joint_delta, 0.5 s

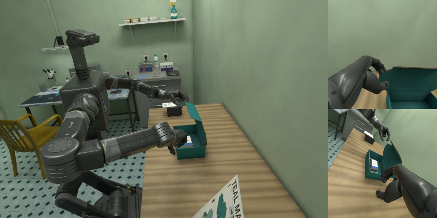R joints 35 92 -40 112 126 -47 -53, 381 -334 1019, 12 18 -98, 53 82 21, 30, tips 15 24 124, 24 69 125, 6 69 125, -10 40 66, -22 39 60. L joints 60 44 -75 119 -3 -47 117, 523 32 1055, 45 -68 -58, -87 -18 -46, 30, tips 15 -24 124, 24 -69 125, 6 -69 125, -10 -40 66, -22 -39 59. Torso joints 336. Base. Camera 255 -999 1548, 12 89 -44, 98 -17 -8

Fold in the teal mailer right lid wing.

R500500500499501499499501t500500500i500500500r500500500l500500500 L579526451350727750522501t500500500i500500500m500500500r500500500l500500500 B500500500
